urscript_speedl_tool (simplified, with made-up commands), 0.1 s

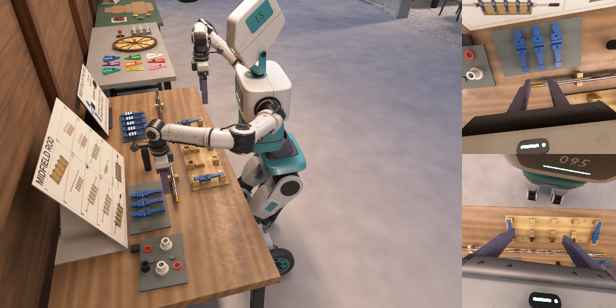R -137 729 1479, 0 100 0, 15 0 -99, 128. L -267 898 1034, 1 100 1, -26 -1 96, 44. Base. Camera 994, -1 59 81, 100 2 0

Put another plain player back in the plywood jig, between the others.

right: speedl(in_tool([0.000, 0.000, 0.000, 0.00, 0.00, 0.00]), a=5)
right: rq_move(0)
left: speedl(in_tool([0.200, -0.090, 0.013, -0.01, 0.03, 0.04]), a=5)
left: rq_move(167)
set_base([0.000, 0.000, 0.00])
